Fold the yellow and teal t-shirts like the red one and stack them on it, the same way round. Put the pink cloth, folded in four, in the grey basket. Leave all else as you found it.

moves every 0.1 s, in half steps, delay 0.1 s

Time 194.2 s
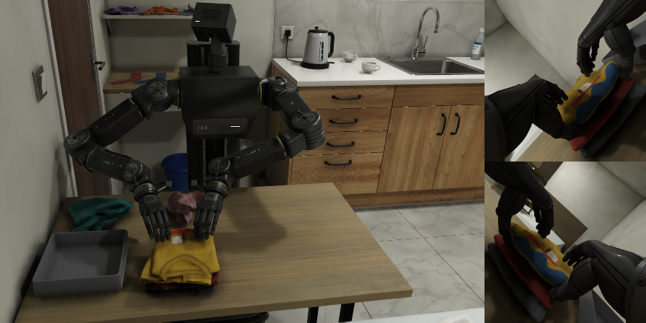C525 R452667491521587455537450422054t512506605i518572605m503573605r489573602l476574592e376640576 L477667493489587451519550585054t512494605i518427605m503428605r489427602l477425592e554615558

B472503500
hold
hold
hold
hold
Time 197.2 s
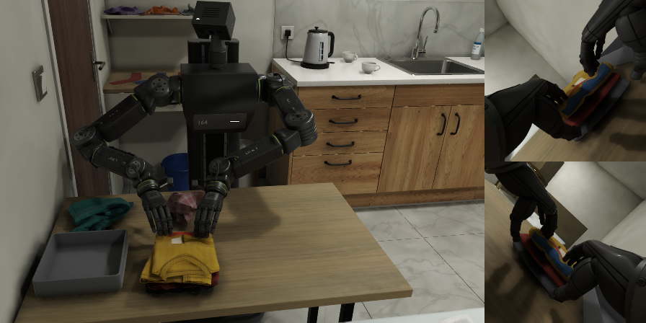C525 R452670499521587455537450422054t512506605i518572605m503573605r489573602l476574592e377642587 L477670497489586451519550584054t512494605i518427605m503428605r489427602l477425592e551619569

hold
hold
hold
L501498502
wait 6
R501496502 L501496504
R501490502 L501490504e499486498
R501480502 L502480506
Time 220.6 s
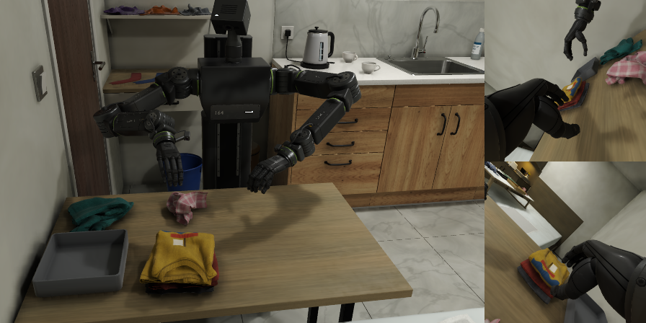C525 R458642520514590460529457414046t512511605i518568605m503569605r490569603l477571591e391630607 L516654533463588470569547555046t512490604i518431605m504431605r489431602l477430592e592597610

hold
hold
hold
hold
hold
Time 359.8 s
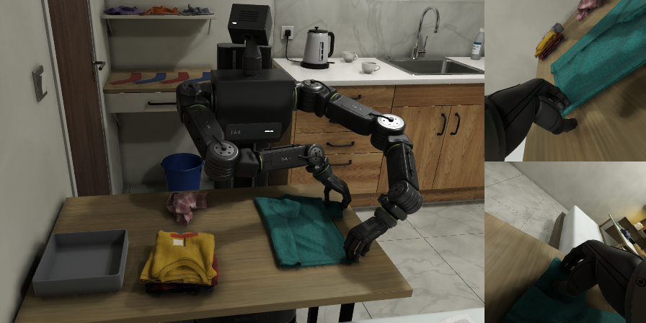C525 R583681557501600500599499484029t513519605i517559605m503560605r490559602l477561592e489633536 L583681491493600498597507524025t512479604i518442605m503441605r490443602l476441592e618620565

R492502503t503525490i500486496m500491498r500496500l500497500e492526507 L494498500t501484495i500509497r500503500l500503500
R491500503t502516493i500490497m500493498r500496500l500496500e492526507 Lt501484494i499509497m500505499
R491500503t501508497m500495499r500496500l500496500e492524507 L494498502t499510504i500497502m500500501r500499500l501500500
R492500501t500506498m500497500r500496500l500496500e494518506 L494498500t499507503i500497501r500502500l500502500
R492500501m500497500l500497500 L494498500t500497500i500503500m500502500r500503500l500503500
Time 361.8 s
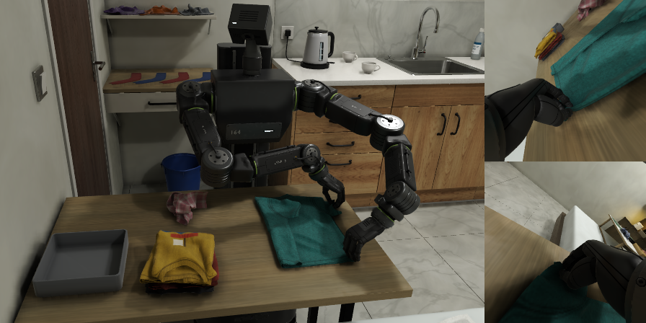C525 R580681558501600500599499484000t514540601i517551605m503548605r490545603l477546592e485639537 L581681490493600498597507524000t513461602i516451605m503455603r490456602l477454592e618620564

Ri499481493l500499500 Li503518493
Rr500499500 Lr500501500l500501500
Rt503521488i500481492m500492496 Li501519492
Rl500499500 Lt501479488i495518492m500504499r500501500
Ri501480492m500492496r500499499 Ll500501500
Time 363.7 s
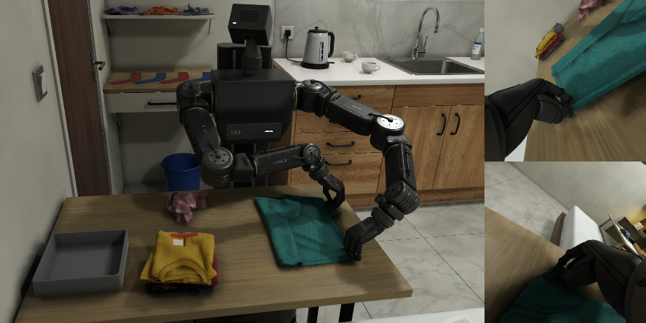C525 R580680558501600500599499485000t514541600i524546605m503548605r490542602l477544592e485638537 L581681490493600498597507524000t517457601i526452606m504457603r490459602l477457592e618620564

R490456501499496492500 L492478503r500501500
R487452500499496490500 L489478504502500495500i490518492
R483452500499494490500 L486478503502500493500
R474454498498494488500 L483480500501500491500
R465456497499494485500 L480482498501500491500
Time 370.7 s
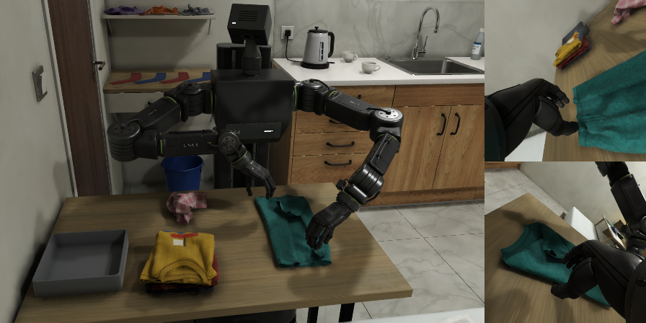C525 R518664544503600499599496488042t512512605i518566605m503566606r490567602l477568592e420620539 L555667486487599493589515544037t512486605i518436606m503436606r489435602l477434592e615613561

R488466460498522494500 L522478501498480501500
R491468455497522492500m500499500 L523478500498480501500
R492470452497522492500 L525478500498480501500
R495474449497522492500t500501500i500499500r500499500l500499499 L527478499499480503500
R496478446497522492500 L528480501501480502500
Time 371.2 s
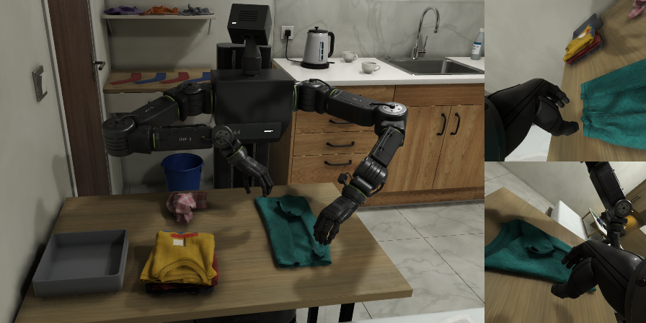C525 R516658535508600497596492474041t512513605i517566605m503565606r490566602l477568592e416618542 L560663485487599490582516555037t512486605i518436606m503436606r489435602l477434592e619610564

R499480443498522494500m500499500 L528480501501482502500t500499500i500501500m500501500r500501500l500501500
R500484441498522494500 L530480502501480502500
R504488437498522494500t500501500i500499500l500499500 L530480502498480501500e514478516
R505492437497524492500 L532482501498476501500e515474518
R509496433498530494500r500499500 L534482501498472501500e512466515
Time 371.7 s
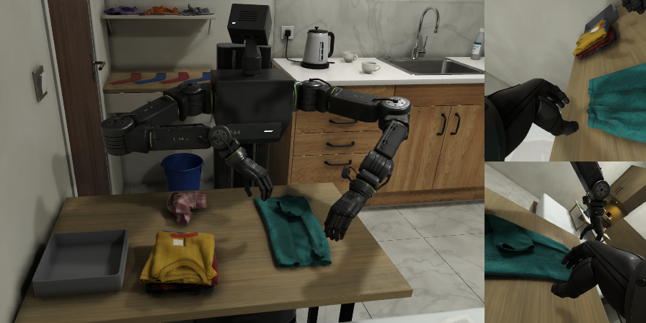C525 R516654523511599495591488460039t512514605i517565605m503564606r490565602l477567591e415617542 L566660485487598488573517566036t512485605i518437606m503436606r489436602l477434592e622606568

R510496426498534494500 L537482502500466500500e514462521
R513498417497538497500t500501500i500499500m500499500 L539482501500462500500e511458519
R514498406497540497500 L541482503500460500500e508456518
R516498399497542497500r500499500 L543482502500460500500
R517498397497540497500e548502473 L545482501500460500500
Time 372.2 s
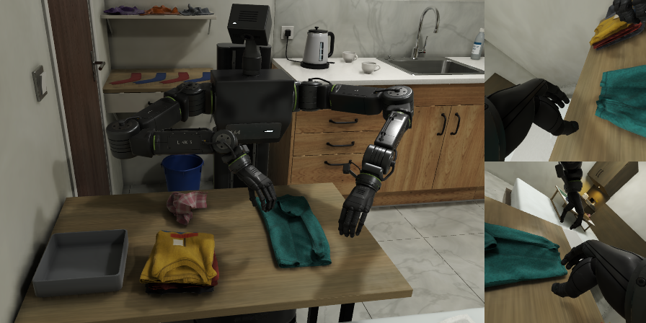C525 R519654507512599491579485440037t513515605i517564605m503564606r490564602l477566591e420618539 L573657484490598485556518581036t512485605i518437606m503437606r489436602l477434592e625599572

R516498399497538497500t500501500l500499500e550502474 L543484502500462500500
R515498410497534499500e546498475 L537486504500468500500
R512498424496528499500i500499500m500499500r500499500 L531488504500474500500t500499500i500501500m500501500r500501500l500501500
R508498444496520499500 L522492503500480500500
R506498462497514499500 L515494501
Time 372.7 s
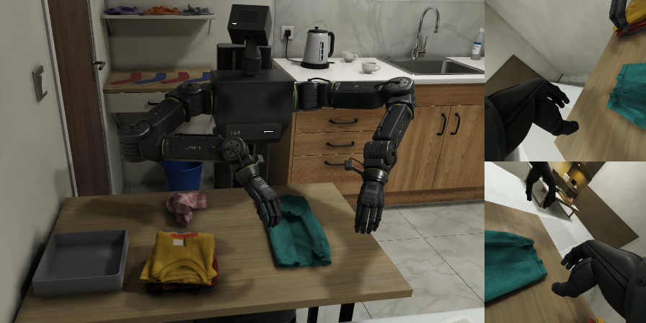C525 R522654489511599487563483424035t513515605i517563605m503563606r490563602l476565591e429618534 L581654485493598484536518591035t512484605i518437606m503437606r489436602l477435592e627593576

L507496502500492500500
L503498503
hold
hold
hold
hold
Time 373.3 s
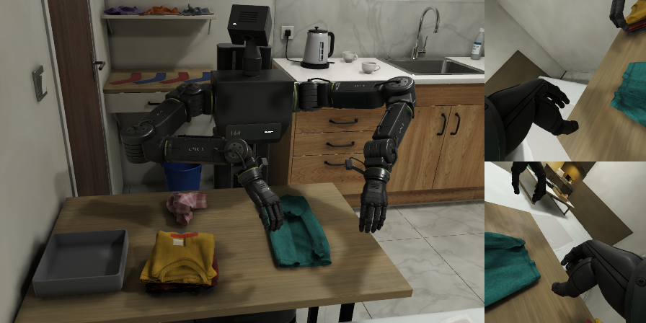C525 R522654485511598486559482421035t513516605i517563605m503562605r490563602l476565591e431619533 L583654485494598483532518593034t512484605i517437606m503437606r489437602l477435592e627592577

hold
R498498501
R496498501
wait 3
R503500501 L494500502
R504502501 L488502502
R510508499501502502500 L478508503502498499500
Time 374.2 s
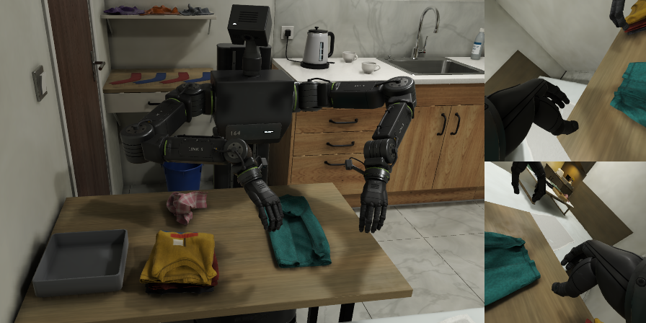C525 R522654485511598486559482421035t513516605i517563605m503562605r490563602l476565591e431619533 L583654485494598483532518593034t512484605i517437606m503437606r489437602l477435592e627593576

R516514497m500501500r500501500 L469512502
R523520494503504503500 L458520502504496499500
R529528492503504503500i500501500 L450528503504496499500t500501500i500499500m500499500r500499500l500499500
R533536491505506502500 L444536503506494498500
R535542490505506502500t500499500 L442544503506494498500
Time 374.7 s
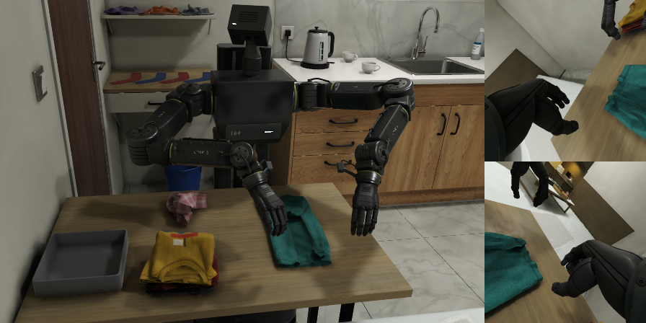C525 R525657484509599487558484420035t513516605i517563605m503563606r490564602l476565591e435620531 L577657485495599485531516594034t512484605i517437606m503437606r489437602l477435592e625593573

R535548492505506502500 L444550503506494498500
R533554493505506502500 L446552504506494498500
R530558494506506504500 L453556504508494497500
R528560495506506506500 L459560504508494497500
R524560496508506506500 L467562503509494497500
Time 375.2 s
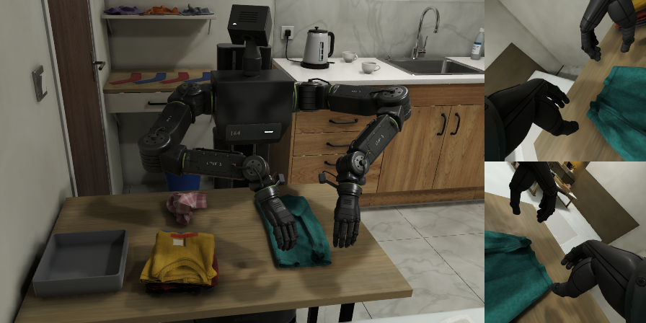C525 R532667482506599491555489417036t513515605i517563605m503563606r490564602l476565591e444625530 L567667485497599489527511596036t512485605i518437606m503436606r489436602l477434592e620598566

R518560498508504506500e538518499 L476560504509496497500
R511554500 L484554503508498497500
R505546502503502503500 L491546503506498498500
R501532502503502503500 L495534504
R499522503 L497522503502500499500
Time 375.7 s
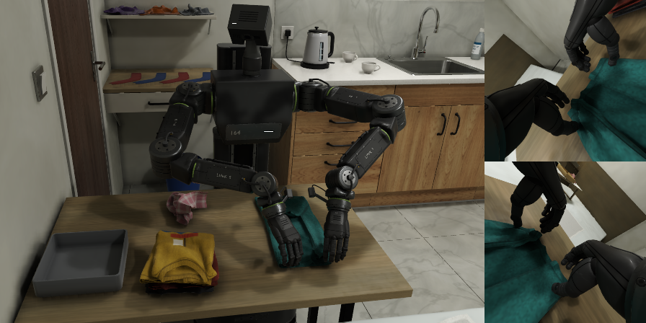C525 R535678481503600496553495415036t513515605i517563605m503563606r490564602l476565591e451629530 L562678485499600495524505597036t512485605i518437606m503436606r489436602l477434592e615604561

hold
hold
R499504503
hold
hold
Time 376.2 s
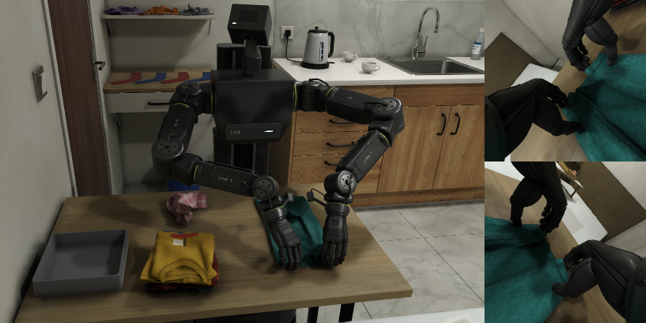C525 R535681481502600497552497415036t512515604i517563605m503563606r490564602l476565591e452629530 L562681486499600496524504597036t512485605i518437606m503436606r489436602l477434592e614605560

hold
Lt501501500
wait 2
Lt502501500
Rt500501500i500498500m500498500r500499500l500499500 Lt502499500i500502500m500502500r500502500l500501500
R498504501503500503500t500504500r500494500l500494500 L499502503506500498500t501496499r500506500l500506500
R497504503510500505500t501509499i500495499m500497499 L499502503512500498500t501491499i500505499m500503499r500506500e480482484
R497502503511500507500t502517496i500491498m500495498r500494500l501495500 L499502503514500497500t502483496i500509498m500504498r500505500l500506500
R495502504t502524493i500488497m500493498r500496500l501497500 L501500504t502477494i500512497m500506498r500503500
R496500506t502523492i500488497m500493498r500497500l500497500 L500498506t502476491i500513496m500508498r500503500l500503500
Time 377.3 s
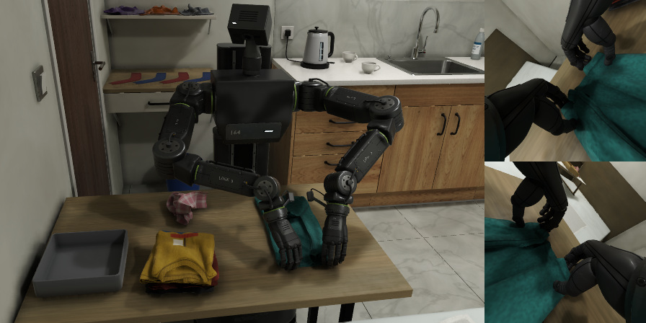C525 R535681482500600501552501415025t513522604i517558605m503560605r490558602l477560591e453629530 L562681486500600501524499597024t513477603i517442605m503440605r489442602l477440592e612603559

R496498508i500491498m500494499r500497500l500496500 Lt501484494i500510498m500507499r500504500l500503500
R496498508t501507498m500495500r500496500l500495500 L501498508t501491497r500504500l500504500
R496498508t500504499r500496500 L501498508t501493498m500504500r500504500l500504500
R496500508m500497500r500496500l500496500 L501500508m500504500r500504500l500505500
R496500508t500503500i500494499r500496500l500497500 L501500508t500494498i499507498r500504500
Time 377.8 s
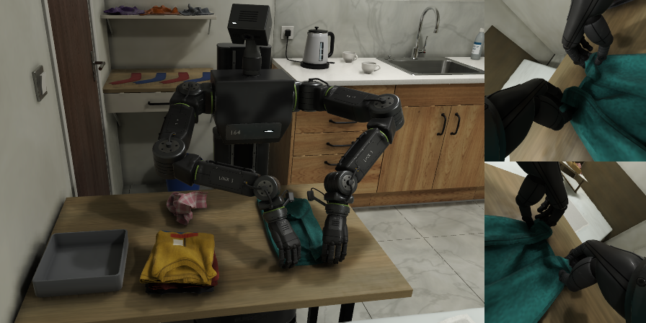C525 R535681483498600502552503415002t514538600i518551604m503552604r490553602l477554591e453629529 L562681487501600503525497597004t514464600i518448604m503447604r489447602l477445592e612602559

R496500506t500504499i500493499m500497500 L501500508m500504499l500503500
R494500506t500506498i499492498l500498500 L501498508t500493498i499508498r500502500l500502500
R494500506t501511495i499489496m500495498r500497500l500498500 L501498508t501486494i500512496m500506498
R494500508t501512495i499488496m500494498l500498500 L501498508t501485493i500513496r500501500l500501500
Rt502518491i499485494m500493497 L501500508t502481490i500515494m501508497r500502500l500501500
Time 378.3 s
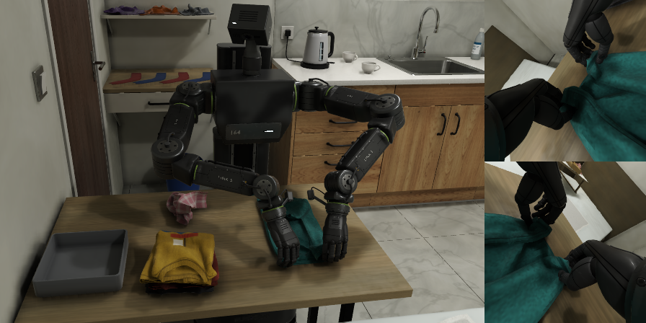C525 R534681484498600502552503415000t514538600i517551605m503551604r490549602l477550591e452629530 L562681488501600503525497597003t514464601i517449605m503449604r489451602l477450592e613602559

R496500508l500499500 L501500508t502480489i499516494l500502500
Ri500484494m501493498r500498500l500498500 Lt502480490
Rt502516492i501485495 Lt501481490r500501500
Rt502514493m501494498 Lt501482491i498515494r500501500l500501500
R499500503t502518491i499483494m500492497r500498500l500499500 Lt502480489i498517493m500509497l500501500
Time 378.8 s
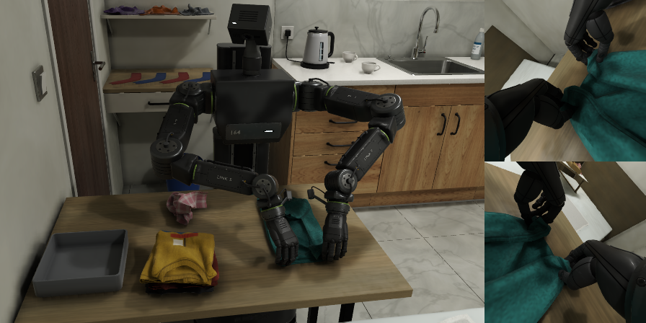C525 R534681484498600502552503415000t514538601i518551605m503550605r490546602l477547591e451629530 L563681489501600503525497597002t515463601i518449605m504449604r489453602l477452592e614602560

Rt502520489i499482493l500499500 Lt502479489r500501500
Rt502521489m500491497
Rt502521488i499481492m501491496r500498500l500499500 Li502518493
Rl500498500 Lt503478488m500509496r500501500l500501500
Rt501520488
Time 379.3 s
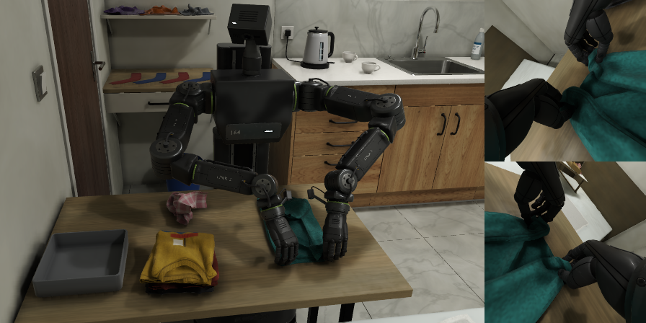C525 R533681484498600502552503415000t515540601i521550606m503547605r489544603l477546591e451629530 L563681489501600503525497597001t514463602i516449605m503450605r489455602l477453592e614602560

Rt502520489i492484493m501492497 Li497518493
Rr500499499 Lr500501500l500501500
hold
Ri497482492l500499500 Li500519492m501509496
Ri498481492m500490495r500498500 Lt503477487
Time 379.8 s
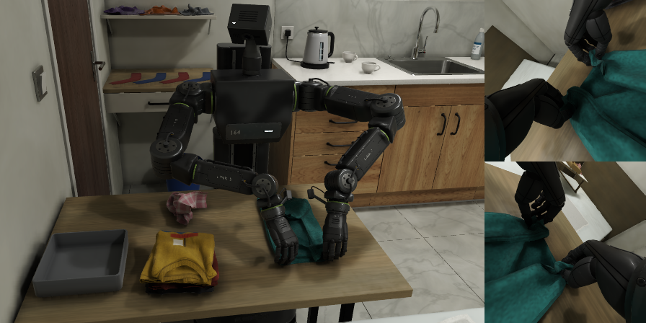C525 R534681485498600502552503415000t511542600i519549606m503548606r489543602l477544591e451629530 L563681489501600503525497597001t514463602i515449605m502450605r489456602l477454592e614602560

Rt506518490 Lm501509496
hold
Rt507519489i501480491m503489495
Rl500499500
R498498501t507519489i500479491 L501496502
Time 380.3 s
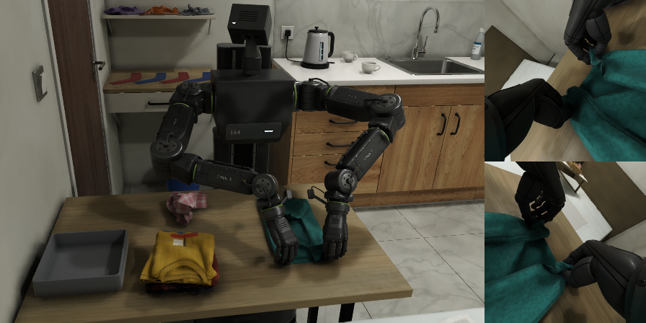C525 R534681485498600502552503415000t510542600i518550606m503549606r489542603l476543591e451629530 L563681489501600503525497597001t513463602i513449605m503451605r489456602l477454592e614602560

R499492503499498498500i497480491 L501488502498500501500
R499480504497498497500m500488494 L499480504496500501500
R498470507494498496500 L498468507492502501500
R497456510492498494500 L500456511490502501500
R496448514490498495500 L499446515488502502500
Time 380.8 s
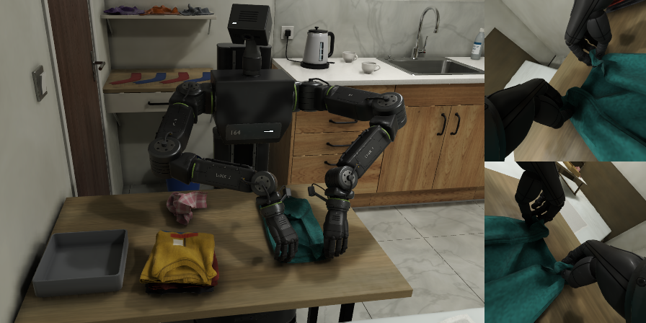C525 R534678485500600501553501415000t510542600i519549606m503549606r489542602l476543591e450628530 L563678490500600500525499597001t513463602i513449605m503451605r489456602l477454592e615601561

R496440518489498493500 L498440520489502504500
R496436525489498493500e478474497 L498438526489504504500
R494436532491498493500 L499436532489504504500
R494436538492500494500 L497438539491504503500e530474538
R494440542492500494500 L496440544490502501500e528476537
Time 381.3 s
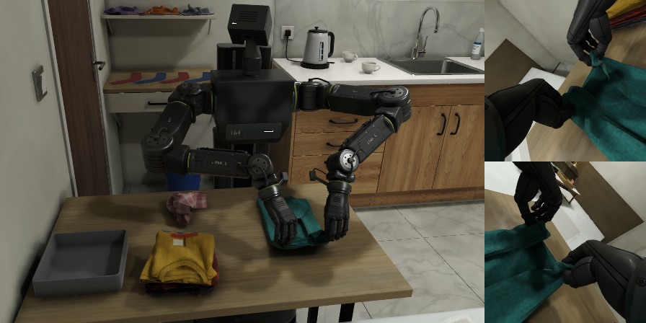C525 R533667489504600494554492416000t510542600i519549606m503549606r489542602l476542591e445624530 L563667493498600493527508596001t513463602i513449605m503451605r489456602l477454592e621598567

R493444547492498494500 L495446546490502501500e525480536
R493452547492498494500 L494452549491502503500
R493460547492498494500 L494458549491502503500
R494466544492498494500 L494466544491502503500
R494474538 L494474538r500501500
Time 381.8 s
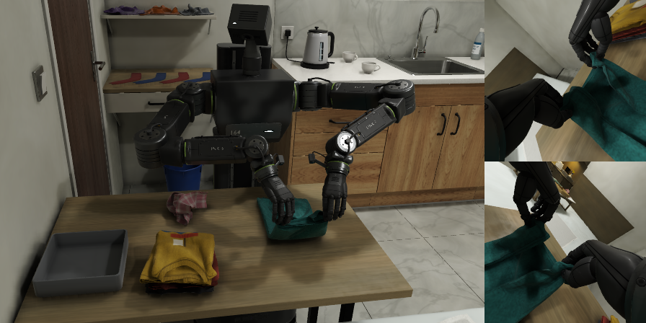C525 R532657497508599488554485417000t510542600i519549606m503549606r489542602l476542591e440621530 L562657502496599486528515595000t513463602i513449605m503451605r489456602l477454592e626594575

R495482529 L495482527496502501500
R496488520497498499500 L496488518498502501500
L498494511
hold
hold
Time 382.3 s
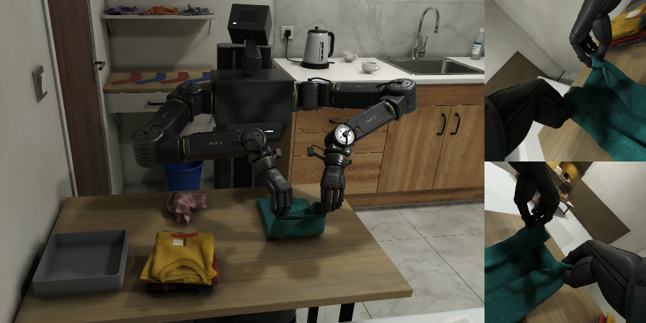C525 R532654502510598485555482418000t510542600i519549606m503549606r489542602l476542591e438621531 L561654506495598483529517594000t513463602i513449605m503451605r489457602l477454592e629594579

hold
hold
B495500500
B482501500
B467502501
B454503501
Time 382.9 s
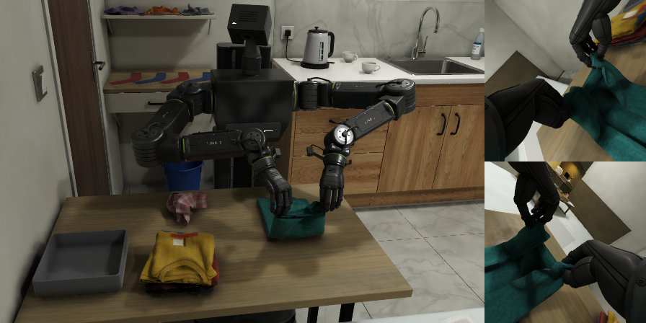C525 R531655505510599486555483418000t510542600i519549606m503549606r489542602l476542591e438620533 L561655510495599484529517594000t513463602i513449605m503451605r489457602l477454592e629594582

B446504501
B442504501
B444504501
B451503501
B462503501
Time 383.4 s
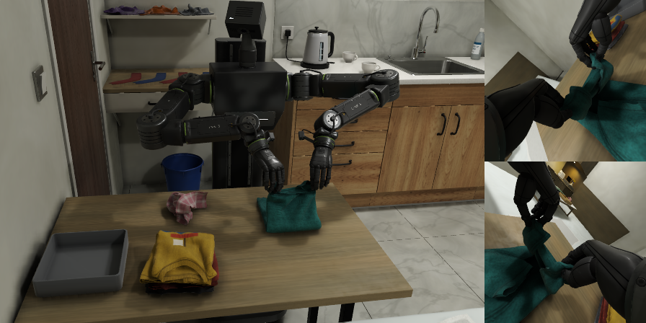C525 R529653536510598485555482419000t510542600i519549606m503549606r489542602l476542591e436620561 L559654541495598483529518594000t513463602i513449605m503451605r489457602l477454592e627594610

B477502501
B491501500
L499502496500500500500
hold
hold
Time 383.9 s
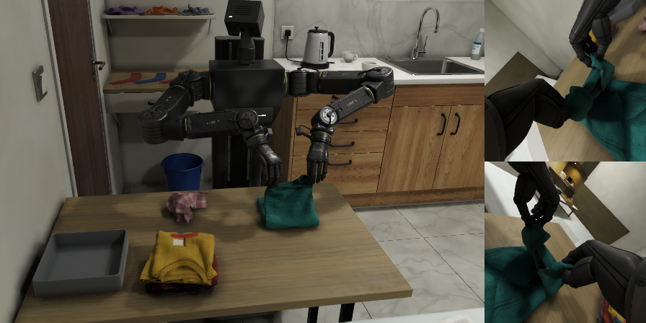C525 R529654543510598486555483419000t510542600i519549606m503549606r489542602l476542591e435621572 L558654548495598483529517594000t513463602i513449605m503451605r489457602l477454592e626595621

hold
hold
hold
hold
hold
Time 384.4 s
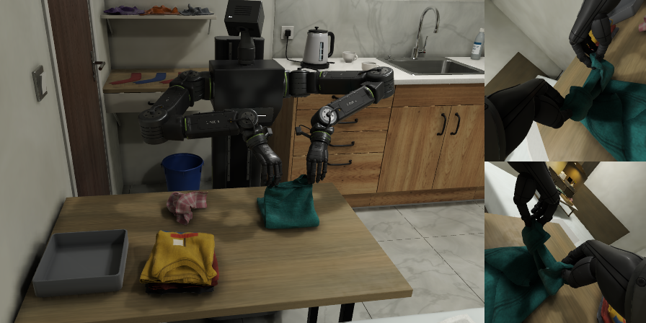C525 R529654543510598485555482419000t510542600i519549606m503549606r489542602l476542591e435620572 L558654549495598483529518594000t513463602i513449605m503451605r489457602l477454592e626595621

hold
R498500505 L498498505
R497502510497500499500 L499502509498500501500
R495508517 L496506514496502501500
R495512523497498497500 L495512521494502502500
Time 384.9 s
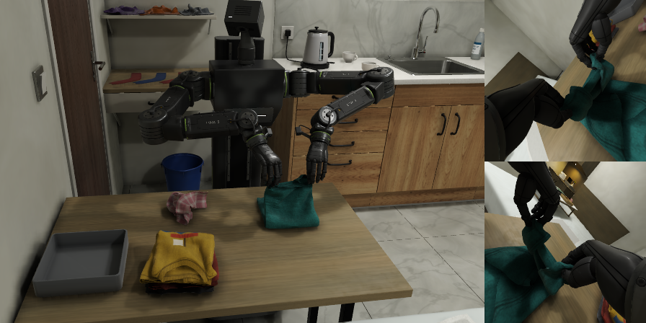C525 R529654544510598485555482419000t510542600i519549606m503549606r489542602l476542591e435621572 L558654549495598483528518594000t513463602i513449605m503451605r489457602l477454592e626595621

R493518530494498496500 L493516528492504503500
R492526537492496494500 L493522534492504503500
R489532540491496493500 L492530539491504503500
R489538542491496493500 L490534539489504504500
R489542540491496493500 L490540539489504504500
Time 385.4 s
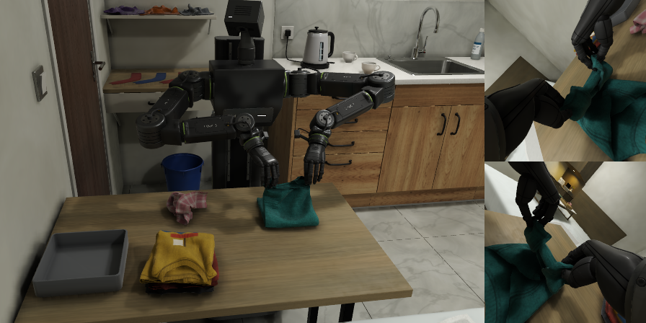C525 R527659550514597481556476421000t510542600i519549606m503549606r489542602l476542591e432625574 L557658554493597478530523592000t514463602i513449605m503451605r489457602l477454592e629599624

R490546537489496493500 L492542537489506504500i503520492
R489550536491496493500 L492546532489506504500
R490550533491496493500e482538521 L493548530489506504500l500501500
R491552529491496493500e482536521 L495550527489506504500m501509496
R491548524491496493500e484534522 L495548523489506504500
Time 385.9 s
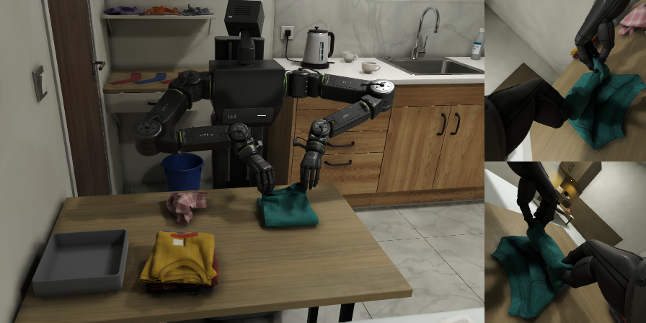C525 R526668556519595475557469424000t510542600i519549606m503549606r489541602l476542591e428633578 L556667560489595471533531589000t514462602i513448606m503451605r489457602l477455592e631608628

R492544520492498494500e486532520 L496544518491504503500
R495536515494498496500 L496536514492504503500
R495528510 L497528510
R498518507497498497500 L498518507496502501500
R498510505
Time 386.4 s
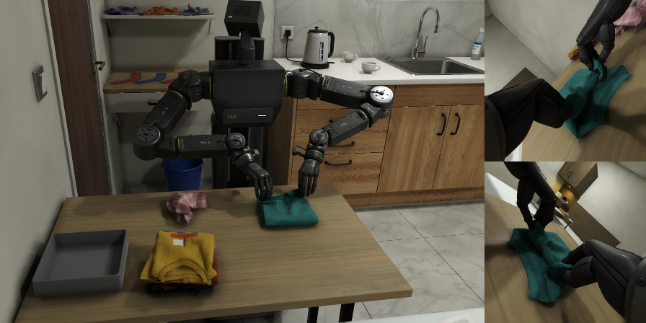C525 R525676559522593471557464426000t510542600i519549606m503549606r489541602l476542591e426638581 L555675563486593466535537586000t514462601i513448606m503451605r489457602l477455592e632615631

L499504503
hold
hold
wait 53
R499500503503500503500t506519489 L499498503506500498500t503478488
R499500504508500506500t505511495i498486494m501492496r500502500l500502501 L499498504509500497500t501486493i503516494m501506497r500498500l500498500e495482487
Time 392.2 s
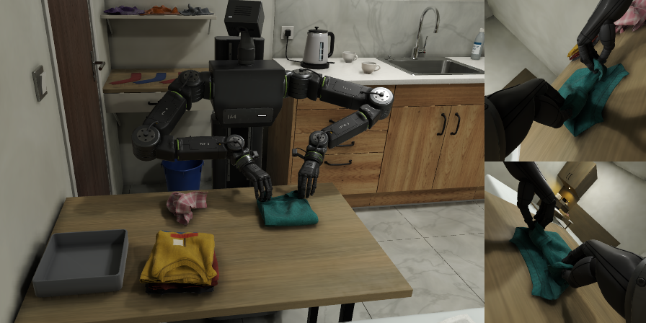C525 R525677560523593471557463427000t510542600i519549606m503549606r489541602l476542591e425639582 L555676563486593465535537586000t514462601i513448606m503451605r489457602l477455592e632617631

R498498505512500509500t503496502i499495498m500498498r500507500l500506501 L500498506513500495500t499500500i503508497m501502499r500494500l500495500
R498498505512500511500t502488504i499500499m500500498l500506500 L500498506514500493500t499510503i503502500m501498500r500491500l500492500
R496498506512500511500t503481504i499505499m500505498r500511500l501508500 L498498507514500493500t498513503i503498500m500496500r500491500l500494500
R496498506512500511500t503485504i499502500m500501499r500505500l500505500 L498498507516500492500i503498500m500497500r500495500l500495500
R496500506514500510500t502487501i500507500m500506500r500508500l499508500 L500500506516500492500t499510501i502494500m500494500r500494500l500493500
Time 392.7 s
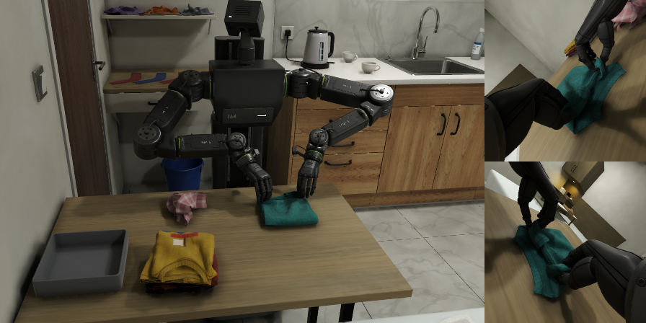C525 R525677560518596477559470425005t512533603i518550605m503550605r489549602l476549592e427637580 L555676564489596473536529589009t513471604i516449606m503449605r489449602l477449592e631613629

R496500506515500512500t500496500i500503500m500503500r500503500l500505500 L500498506517500494500t500502500i501498500m500499500r500498500l500496500
R498500505515500512500t499495500i500506500m500507501r500506500l501507500 L500500506517500494500t500504500i500494500m500495500r500494500l500493500
R498498505515500514500t499500500i500502500m500502500r500502500l501503500 L500500506518502492500t500500499i499498500m500498500r500498500l500498500
R498500505517498513500t500495500i500506500m500506500r500506500l500507500 L500500506520502491500t500505500i499494500m500494500r500494500l500494500
R496500506517498513500t500499500i500502500m500502500r500502500l500503500 L500500506520502491500t500501500i500499500m500498500r500499500l500499500
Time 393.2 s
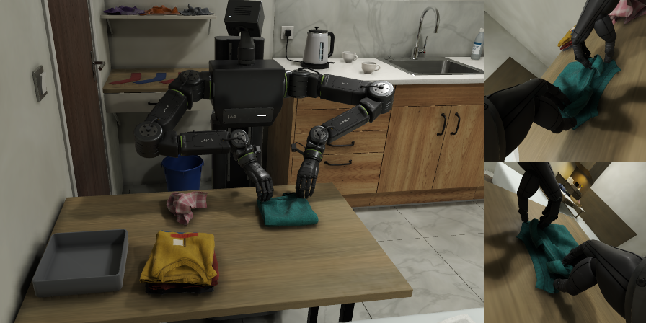C525 R524677561511598486561482422024t513521605i518557605m503557605r489557602l477558592e429635578 L555676566493598484537518591023t512478605i518443605m503443605r489442602l477441592e630609626

R494500508517498513500t500494500i500506500m500507500r500506500l500507500 L499500509520502491500t500507500i500494500m500494500r500494500l500494500
R495500510518498515500t500498500i500501500m500502500r500502500l500502500e514474485 L500500511520502491500t500502500i500499500m500499500r500499500l500498500
R493500517518498515500t500494500i500506500m500506500r500506500l500506500e516472484 L500500517522502490500t500506500i500494500m500494500r500494500l500494500e484464474
R493500523518496515500t500498500i500501500m500501500r500502500l500501500e516468484 L498500524522500490500t500502500i500499500m500499500r500499500l500498500
R492500532515496514500t500495500i500504500m500504500r500504500l500504500e516464484 L497498533520500491500t500505500i500495500m500495500r500495500l500496500
